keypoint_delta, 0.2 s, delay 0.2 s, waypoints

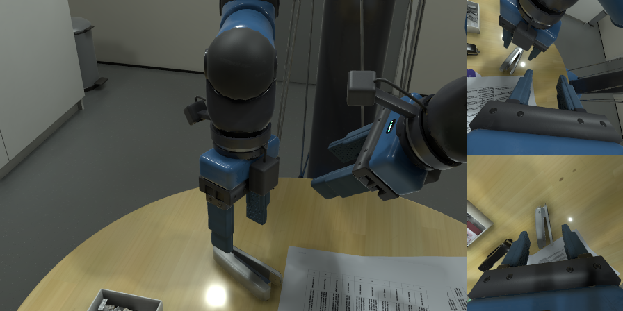R 8 425 488, 0 100 0, 64 0 77, 60. L 118 326 476, -50 67 56, 46 -35 82, 46. Camera 499, 0 54 84, 100 0 0

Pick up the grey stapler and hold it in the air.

R496542501502500498503499497 L499500500501500501501500501
